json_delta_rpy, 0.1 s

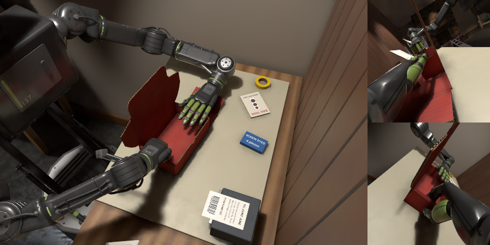R 463 68 53, -2 18 -98, -10 98 18, 11, tips 15 37 123, 24 63 125, 5 62 124, -10 41 58, -22 40 53. L 451 293 9, -11 -55 -83, -8 84 -54, 28, tips 51 -106 74, 27 -144 97, 4 -153 102, -18 -144 97, -40 -122 86. Base. Camera 809 -256 895, -34 47 -81, 84 54 -3

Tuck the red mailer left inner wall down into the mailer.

{"right": {"position": {"x": -1.1, "y": -0.5, "z": -3.3}, "grip": 0.00, "ring": {"ring_x": 0.0, "ring_y": 0.7, "ring_z": -1.3}, "little": {"little_x": -0.3, "little_y": 0.8, "little_z": -1.7}}, "left": {"grip": 0.30}, "base": {"forward": 0.0, "left": -0.1, "turn_left": 0.0}}
